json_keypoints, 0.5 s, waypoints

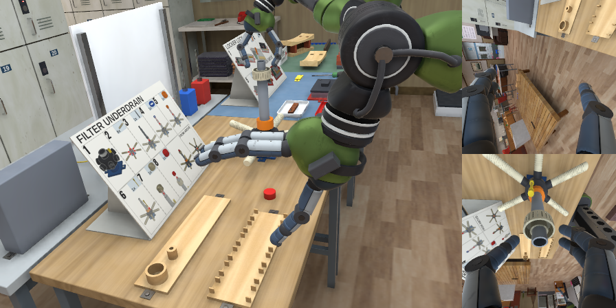R 448 -501 301, -3 32 -95, -100 -3 2, 63, tips 0 -40 145, 12 39 147, -12 39 147. L 356 223 316, 83 1 -56, -56 0 -83, 126, tips 0 75 145, 12 -74 147, -12 -74 147. Base. Camera 257 630 590, 24 -86 -45, -97 -22 -10
{"right": {"points": [451.6, -540.0, 414.6, 489.4, -500.1, 300.3, 407.0, -502.8, 301.8], "thumb": [0.0, -40.2, 144.9], "index": [11.5, 39.4, 146.6], "middle": [-11.5, 39.5, 146.6]}, "left": {"points": [256.5, 222.6, 382.9, 315.1, 223.4, 255.2, 396.8, 223.4, 376.3], "thumb": [0.0, 75.2, 145.4], "index": [11.5, -74.0, 146.6], "middle": [-11.5, -74.0, 146.6]}, "base": [0.0, 0.0, 0.000]}

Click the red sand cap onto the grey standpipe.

{"right": {"points": [451.6, -540.1, 451.1, 489.7, -499.9, 336.8, 406.5, -502.7, 338.5], "thumb": [0.0, -40.5, 145.0], "index": [11.5, 40.2, 146.7], "middle": [-11.5, 39.8, 146.6]}, "left": {"points": [256.4, 222.8, 382.9, 315.1, 223.4, 255.2, 396.7, 223.6, 376.3], "index": [11.5, -74.1, 146.5], "middle": [-11.5, -74.1, 146.5]}}
